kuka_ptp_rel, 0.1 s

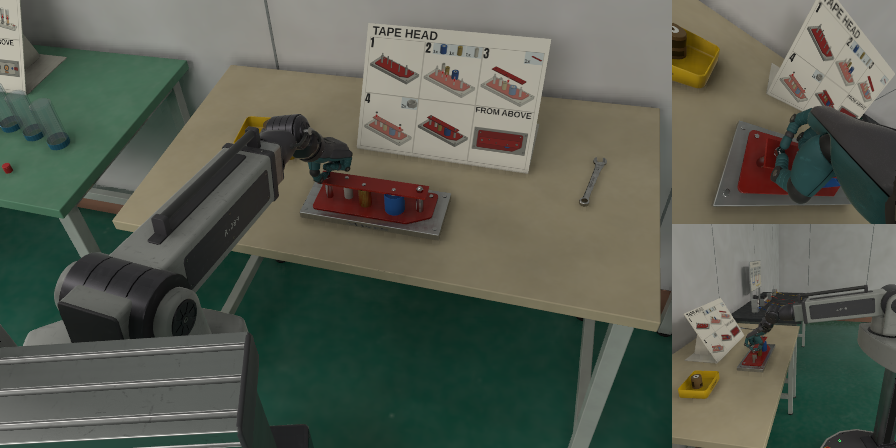R joints 22 80 23 -15 -46 26, 599 -246 85, 0 2 -100, 75 -66 -2, 0, tips 18 36 105, 23 57 104, 7 33 71, -8 29 64, -17 31 57. Torso joints 693. Base. Camera -508 -346 1058, 70 6 -71, -1 -100 -10

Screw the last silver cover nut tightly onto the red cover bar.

PTP_REL {A1 -2.09, A2 0.20, A3 13.0, A4 -5.68, A5 -6.94, A6 14.48}
SET_thumb({thumb_x 0.8, thumb_y 0.7, thumb_z -1.4})
SET_middle({middle_x 0.0, middle_y -1.0, middle_z -0.8})
